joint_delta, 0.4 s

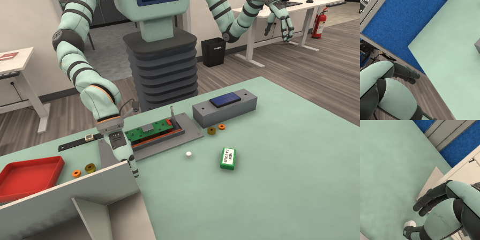R joints 46 38 -41 54 58 -51 35, 626 -314 880, 0 -1 -100, 100 1 0, 27, tips 12 20 104, 18 58 105, 4 60 106. L joints 17 17 18 128 75 -140 54, 414 329 1054, 0 0 -100, -100 0 0, 81, tips 13 10 103, 18 -89 104, 3 -90 105. Torso joints 358. Base. Camera 1010 -301 1293, -75 27 -60, 40 91 -9

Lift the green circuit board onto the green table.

R502517507535511466520501t500500500i500501500m500500500 L500500500499499501499500 B500500500
